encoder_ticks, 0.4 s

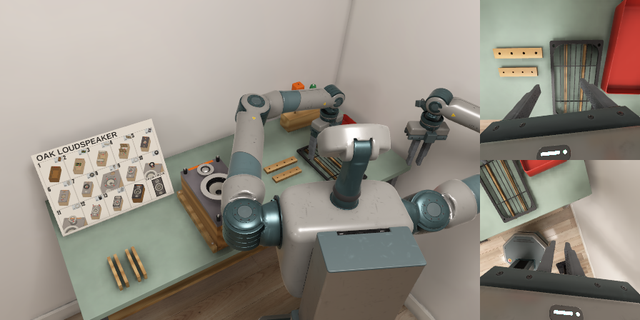R joints 123 76 -111 125 -78 95 53, 440 -424 986, 0 1 -100, -9 -100 -1, 24. L joints 97 -5 -101 69 -80 82 -75, 626 -142 892, 0 1 -100, 54 -84 -1, 103. Torso joints 636. Base. Camera -590 330 1990, 73 -9 -68, -10 -99 2
3445,2917,787,3469,1164,3124,2648,24,3149,1988,902,2829,1142,2985,1195,103,636,0,0,2048

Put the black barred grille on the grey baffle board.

3445,2915,788,3471,1164,3123,2651,24,3110,1892,897,2697,1124,2980,1080,106,636,0,0,2048
